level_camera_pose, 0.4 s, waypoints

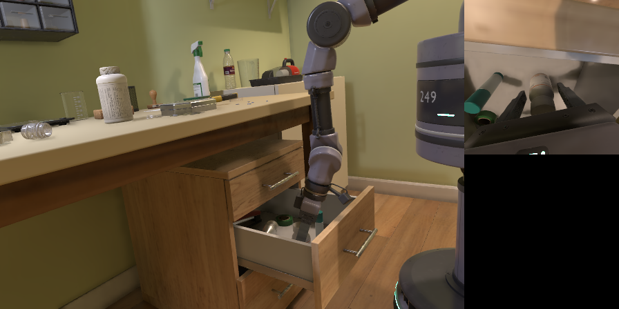R 148 455 830, -29 95 11, -35 0 -94, 76. Camera 504, -2 21 98, 99 11 0
R537614458471595511465500406076

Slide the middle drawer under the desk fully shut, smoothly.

R542587455474596511481506402076
